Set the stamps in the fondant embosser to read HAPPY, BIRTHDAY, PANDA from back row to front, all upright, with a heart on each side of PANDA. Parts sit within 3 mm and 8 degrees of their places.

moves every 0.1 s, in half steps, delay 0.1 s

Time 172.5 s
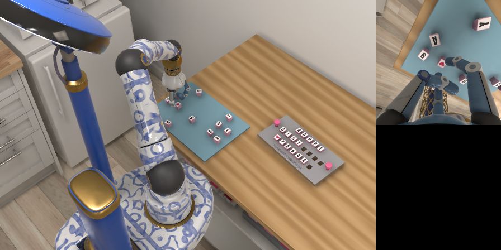C550 R470868589500600500576500435036t500529602i521512647m479513646e445761524

R503508500
R500512500
R500512500
R500510500
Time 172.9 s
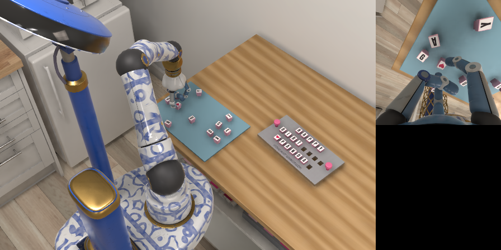C550 R470870589500600500576500435036t500529602i521512647m479513646e445761525

R500510500
R500512500
R500510500
hold
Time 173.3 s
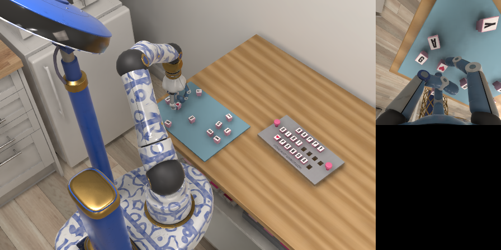C550 R470872589500600500576500435036t500529602i521512647m479513646e445763526

hold
hold
hold
Ri495497501m505497501
hold
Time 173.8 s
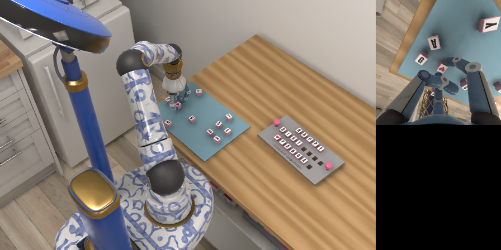C550 R470873589500600500576500435036t500529602i521512647m479512646e445763526

hold
Ri495497501m505497501
hold
Ri495498500m505498500
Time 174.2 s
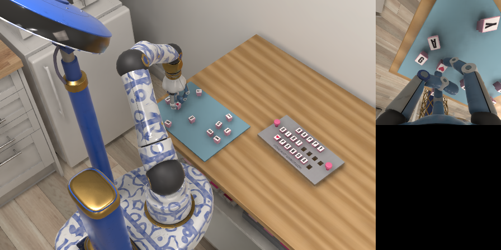C550 R470873589500600500576500435030t500529602i518509649m482510649e445763526

Ri494499500m506499500
Ri493500500m506500500
Ri492501500m507500500
Ri492500498m509500498
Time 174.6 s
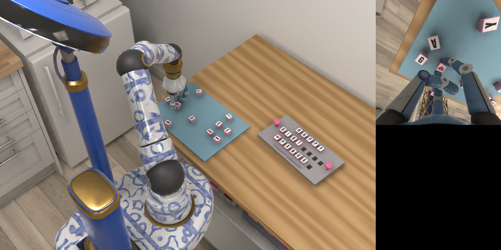C550 R470873589500600500576500435029t500529602i517509651m483509650e445763526

hold
hold
R501472499
R501446499499498501500
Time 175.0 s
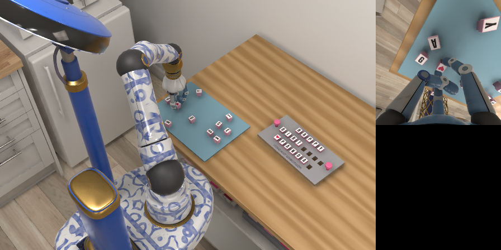C550 R470872589500600500576500435028t500529602i517509651m483510651e445763526

R506448495500494500500
R516468488500488500500
R540480473500472500500e519476486
R566488457499456499500
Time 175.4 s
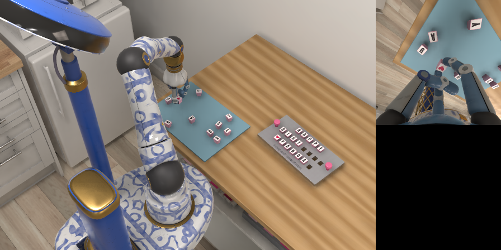C550 R472863587500600500581500441029t500529602i517509651m483510651e447757522

R589492443499442499500
R599498434497432500500
R602500431499428501500
R602500431499428501500
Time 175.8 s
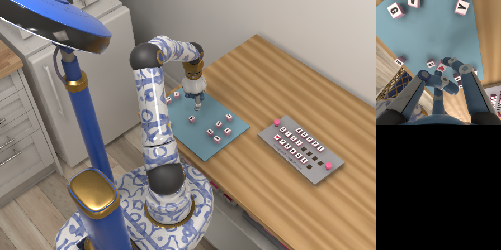C550 R491862574500600500598500482029t500529602i517509651m483510651e457750518

R603498430499426499500
R605498431499426499500
R602500431497428500500
R602500431497428500500
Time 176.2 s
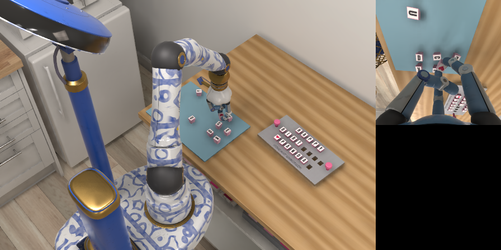C550 R514861560501600499594500535029t500529602i517509651m483510651e473745512

R603498433497426500500
R603500430497426500500
R603500430497428500500
R603500430497428500500
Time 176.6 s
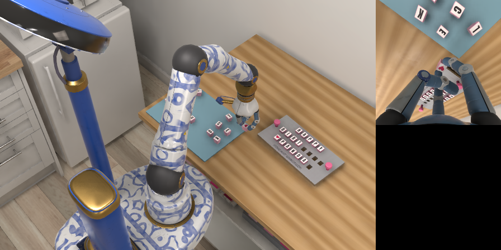C550 R536862545501600498562501579029t500529602i517509651m483510651e488744506

R603500433499428501500
R602500431499428501500e561512473
R603498430497426500500
R603498433497426500500
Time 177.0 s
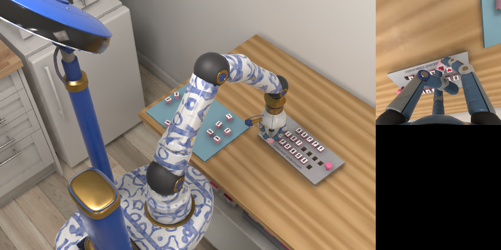C550 R558861530501600497513503599029t500529602i517509651m483510651e503745500

R602502431497428500500
R600506432499428501500
R590512439499436501500
R575518449499446499500
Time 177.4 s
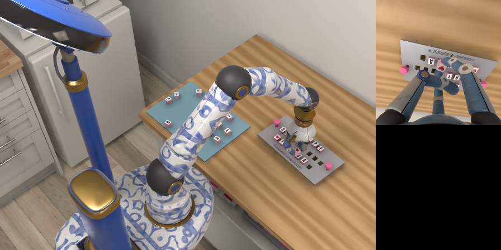C550 R580862516501600496461504592029t500529602i517509651m483510651e517750492

R550520466499464499500
R525516483500482500500
R509508495501492499500
hold
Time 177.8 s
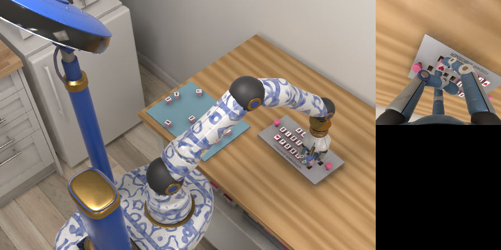C550 R589866509501600496441504580029t500529602i517509651m483510651e526756487

R500498500499500499500
hold
hold
hold
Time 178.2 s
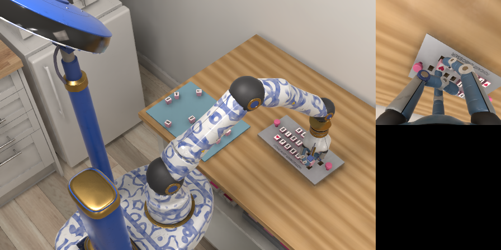C550 R589866509502600496440505580029t500529602i517509651m483510651e526756487

R500504500503502500500
R500510500506502500500
R499512499
R499512499
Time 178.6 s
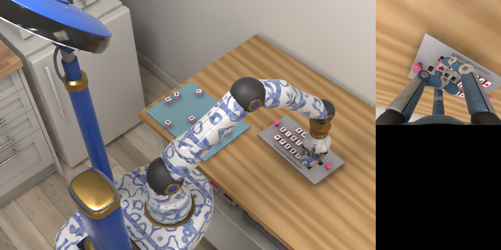C550 R589868509502600498441503581029t500529602i517509651m483510651e526756486

R500512500
R500510500
R500506500
R499504499
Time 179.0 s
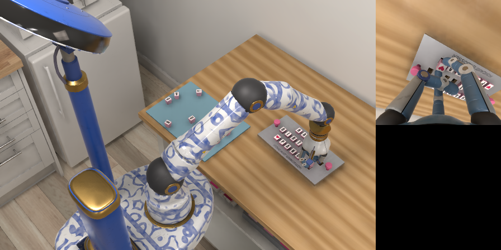C550 R589870509502600498441503581029t500529602i517509651m483510651e527757486

R500504500
R500506500
R500508500
R500510500
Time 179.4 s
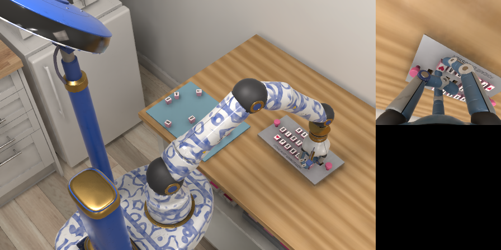C550 R589871509502600498441503581029t500529602i517509651m483510651e528758487

hold
R500502500
hold
hold
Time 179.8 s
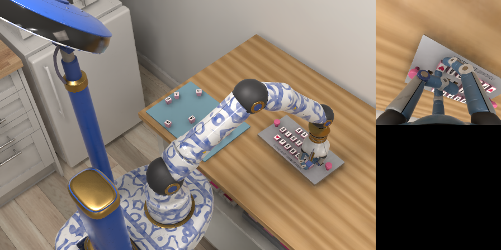C550 R589872509502600498441503581029t500529602i517509651m483510651e528759487

Ri502501500m498501500
Ri504502500m496502500
Ri505503500m495503500
hold
Ri501501499m499501499
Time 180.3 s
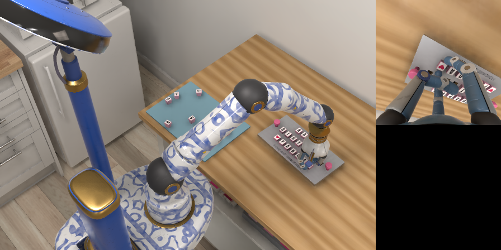C550 R589872509502600498441503581034t500529602i521511651m480512651e528759487

Ri502501499m498501499
Ri502502499m497501499
Ri502502499m497501499
Ri501501498m499501498
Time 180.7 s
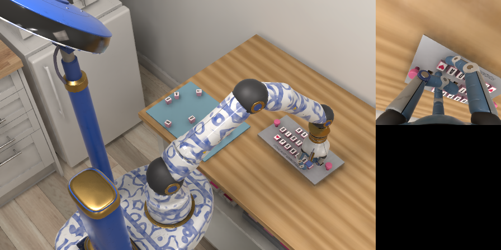C550 R589872509502600498441503581038t500529602i523513650m477513650e528759487

Rm500500498
Ri499499498m501499498
Ri498499498m502499498
R500496500
R500480500
R500464500
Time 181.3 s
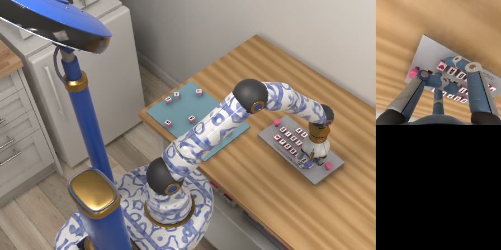C550 R589872509502600498441503581036t500529602i521512647m479512647e528759487

R491466502
R480478507
R455486521501498501500
R427492535
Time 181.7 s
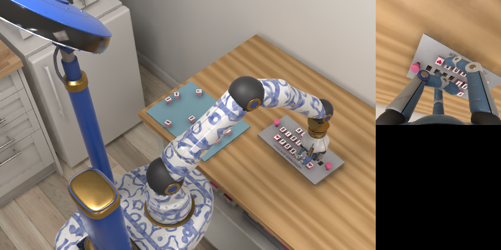C550 R587866510502600498441503581035t500529602i521512646m479512646e525755486

R402494546
R388498554499496501500
R382500556500496503500
R382500556500496503500e439472525
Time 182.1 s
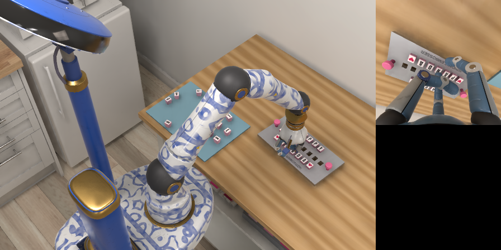C550 R568865519502600499439502579035t500529602i521512646m479512646e514747489

R383500555
R382500556501498501500
R383500555501496501500
R383498555500496503500
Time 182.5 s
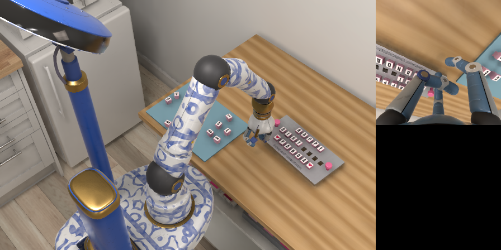C550 R542865531502600499438502578035t500529602i521512646m479512646e501741494

R382500557500496503500
R386504555
R399508549501498501500
R414512541
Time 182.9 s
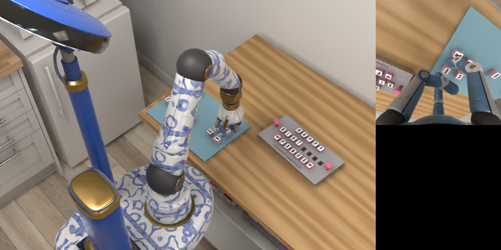C550 R517865543501600500436501577035t500529602i521512646m479512646e490739498

R443512526500498503500
R471510512
R490506504
hold
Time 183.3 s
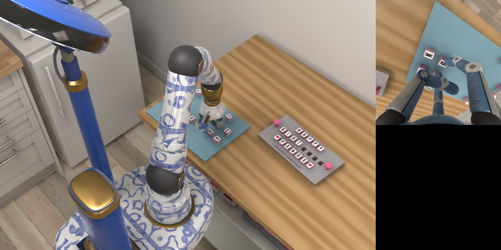C550 R504867549500600499435501576035t500529602i521512646m479512646e486740502

hold
R500498500
hold
hold
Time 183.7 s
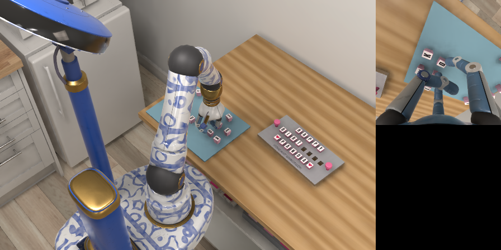C550 R503868550500600500435500576035t500529602i521512646m479512646e486740502

R500502500
R501506499
R501508499
R500510500
R500512500
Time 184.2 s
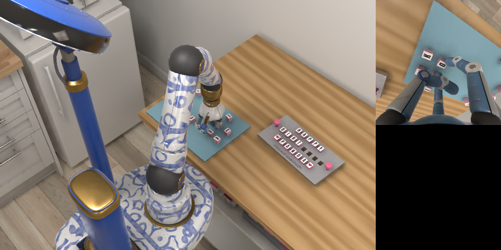C550 R504869550500600500435500576035t500529602i521512646m479512646e486741503

R500512500
R500510500
R500510500
hold
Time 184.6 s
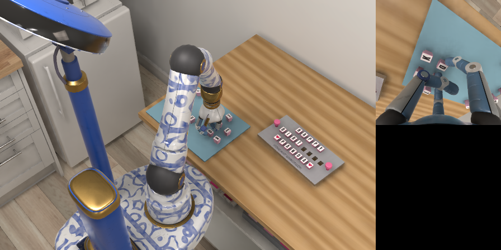C550 R503871550500600500435500576035t500529602i521512646m479512646e487742505

hold
R500500500
hold
Ri495497501m505497501
hold
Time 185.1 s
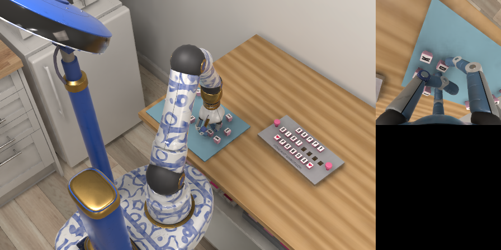C550 R503872550500600500435500576035t500529602i521512646m479512646e487743505

hold
Ri495497501m505497501
Ri495497500m505497500
Ri495497500m505497500
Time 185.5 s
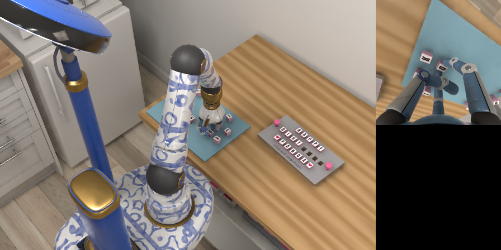C550 R503872550500600500435500576027t500529602i516509648m484509648e487743505

Ri495498500m505498500
Ri494499500m506499500
hold
Ri492500499m508499499
hold
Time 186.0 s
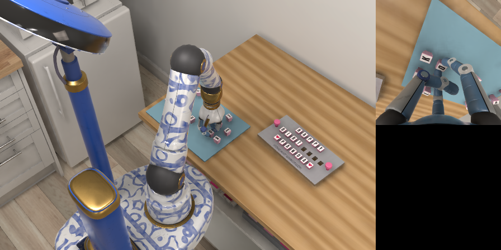C550 R503872550500600500435500576025t500529602i515507650m485507650e487742505

hold
hold
R500474500
R501448499
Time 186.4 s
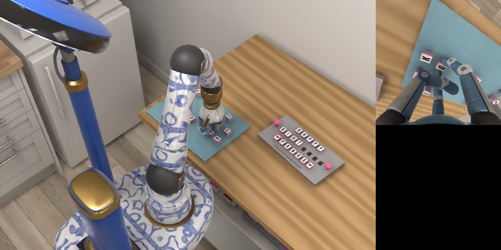C550 R503871550500600500435500576025t500529602i515508651m485507651e487742505

R507448496501504499500
R519468494500510500500
R546482486499524501500e505496490
R574490478500540503500
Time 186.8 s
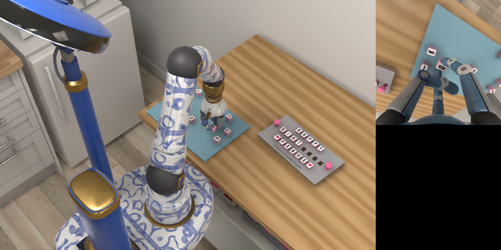C550 R507862549500600500439500579025t500529602i515508651m485507651e485738499

R597494471499554501500
R613498467499560501500
R617500466499564501500
R617500463499564499500
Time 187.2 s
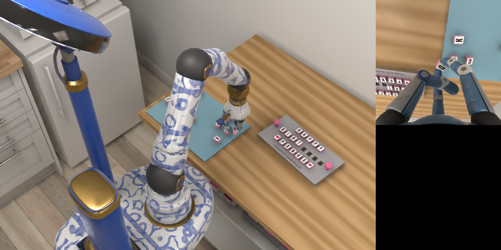C550 R528861542498600500475500597025t500529602i515508651m485507651e491740498

R618498465499564499500
R616498465497564500500
R618500465497564500500
R616502465499564499500
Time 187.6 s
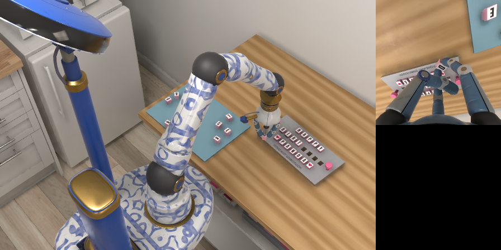C550 R553861535497600499523502597025t500529602i515508651m485507651e502745500

R617502463499564499500
R616504465496562498500
R604514470496556498500
R585520475499546499500e547554511
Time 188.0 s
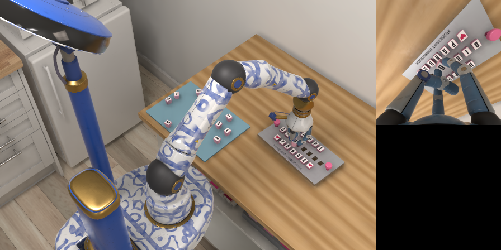C550 R578862527496600497565504576025t500529602i515508651m485507651e514755502

R556520482500532497500
R529516490500516497500
R511508498500506497500
hold
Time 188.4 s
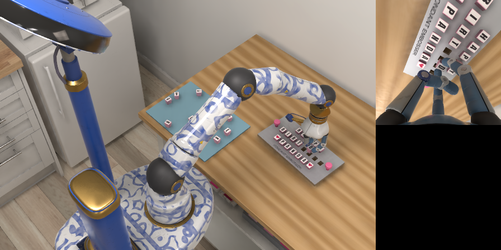C550 R589866524496600498579505561025t500529602i515508651m485507651e522764504

hold
hold
hold
hold
hold
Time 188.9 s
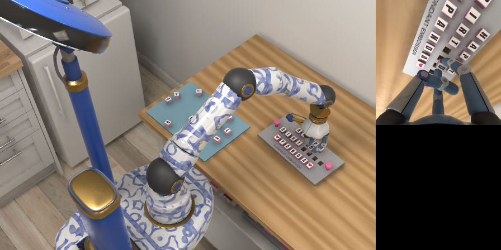C550 R589866524497600498579504561025t500529602i515508651m485507651e523764504

hold
R499500501
R497504500501496501500
R497508500503492500500
R499510499503492500500
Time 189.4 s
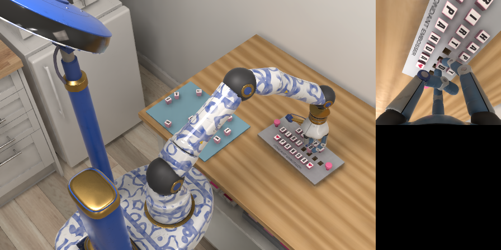C550 R589867524496600498578504563025t500529602i515508651m485507651e523764504

R500510500
R500512500
R500510500
R500506500
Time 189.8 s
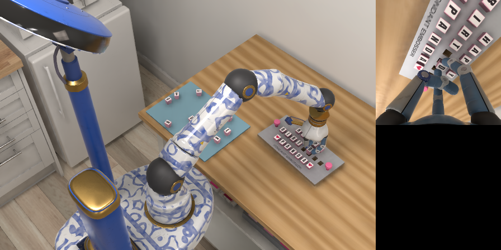C550 R589869524496600499576503565025t500529602i515508651m485507651e523765503

R501504499
R501506499
R500508500
R499508501
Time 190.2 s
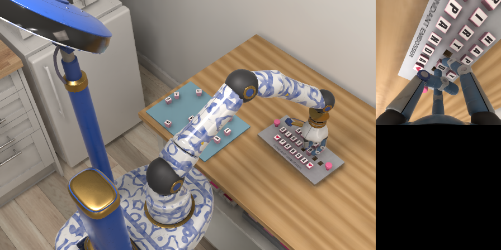C550 R589871524496600499576503565025t500529602i515508651m485507651e524766503

R500510500
hold
R500502500
hold
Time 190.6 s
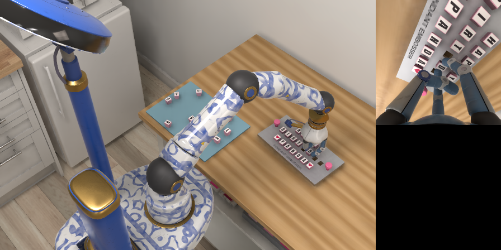C550 R589872524496600499576503565025t500529602i515508651m485507651e524766504

hold
Ri504502500m496502500
Ri505503500m495503500
hold
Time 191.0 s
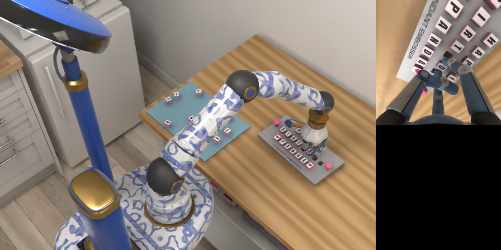C550 R589872524497600499576503565027t500529602i516509651m484508651e524766504

Ri504503499m496503499
Ri504503499m496503499
Ri504503499m496503499
Ri503502499m497503499
